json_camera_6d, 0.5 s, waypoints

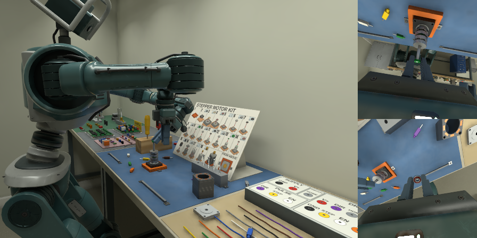R -50 79 886, -1 99 15, 30 14 -94, 21. L -101 92 1049, -64 73 -23, 47 14 -87, 17. Base. Camera 386, 1 -99 -16
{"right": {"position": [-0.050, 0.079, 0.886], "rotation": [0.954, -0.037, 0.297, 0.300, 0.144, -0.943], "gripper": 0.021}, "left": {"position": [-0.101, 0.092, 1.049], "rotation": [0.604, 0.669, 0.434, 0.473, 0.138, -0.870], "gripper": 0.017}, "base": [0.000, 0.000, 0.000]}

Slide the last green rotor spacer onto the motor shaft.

{"right": {"position": [-0.049, 0.079, 0.886], "rotation": [0.954, -0.037, 0.297, 0.300, 0.144, -0.943], "gripper": 0.016}, "left": {"position": [-0.101, 0.110, 1.052], "rotation": [0.605, 0.668, 0.433, 0.472, 0.137, -0.871], "gripper": 0.013}, "base": [0.000, 0.000, 0.000]}
